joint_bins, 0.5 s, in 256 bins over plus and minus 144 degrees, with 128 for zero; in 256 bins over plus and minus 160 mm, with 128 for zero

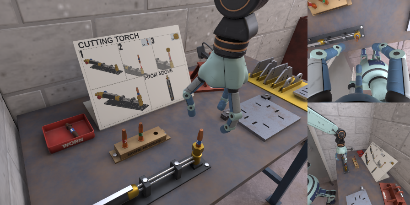R joints -29 -4 121 -6 55 152, 299 166 201, 1 0 -100, -49 -87 -1, 75, tips 0 -46 147, 39 22 146, -39 23 146. Torso joints 227. Base. Camera -10 422 497, 77 -28 -58, -32 -95 2

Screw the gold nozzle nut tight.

127 121 132 128 131 122 134 128 128 128 128 128 128 128 128 128 128 128 128 128
